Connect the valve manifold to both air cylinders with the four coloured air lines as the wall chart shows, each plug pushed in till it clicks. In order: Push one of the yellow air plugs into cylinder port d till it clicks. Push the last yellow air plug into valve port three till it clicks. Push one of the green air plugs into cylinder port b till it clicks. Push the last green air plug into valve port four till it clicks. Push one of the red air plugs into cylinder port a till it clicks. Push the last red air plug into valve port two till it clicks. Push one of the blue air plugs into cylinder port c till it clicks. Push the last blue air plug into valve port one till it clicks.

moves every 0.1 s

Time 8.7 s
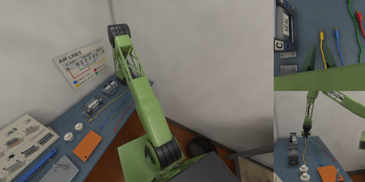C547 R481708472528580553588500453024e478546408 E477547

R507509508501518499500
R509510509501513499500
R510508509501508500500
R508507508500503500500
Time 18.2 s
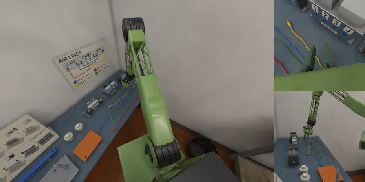C547 R453700435444581484464494593024e500539411 E477547

R478506451497486499500
R480507452498486499500
R482510455498488499500
R483511457498489499500
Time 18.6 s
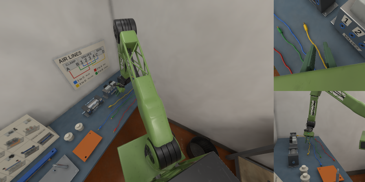C547 R444704415450581471447497585024e488540407 E477547

R485512459498490499500
R486513461498491499500
R485514465499493499500
R485514472499494499500
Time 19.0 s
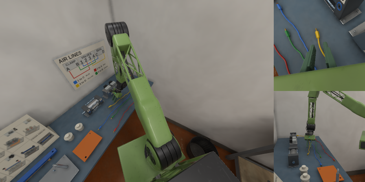C547 R437710398455582464437500578024e476543405 E477547

R487511481
R489507490
R494504496
hold
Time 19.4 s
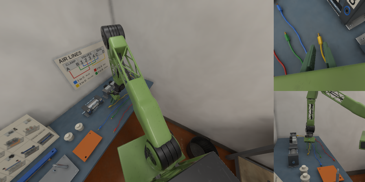C547 R434712394456582463436500577024e469546404 E477547

hold
hold
R494507496
R489515493
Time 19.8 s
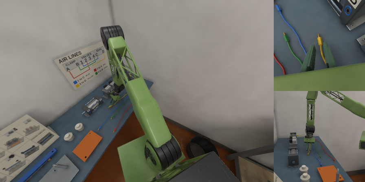C547 R432714393456581462436500577024e468547404 E477547

R488518492
R491516494
R494511496
R497507498
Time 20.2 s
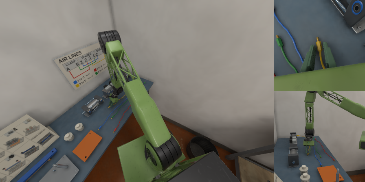C547 R429721391456582462436501577024e463554405 E477547

hold
R500500500
hold
hold
R500500500500499500476
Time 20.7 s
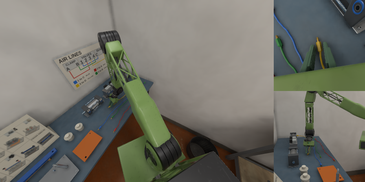C547 R428721391456582463436500577024e462554405 E477547

hold
hold
hold
hold
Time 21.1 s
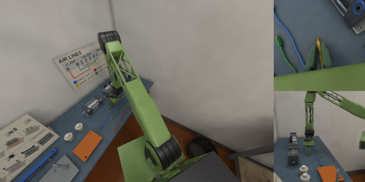C547 R428721391456582462435500576013e462554405 E477547

hold
R500498500500501500500
R500487501500505500500
R500474503501509500500
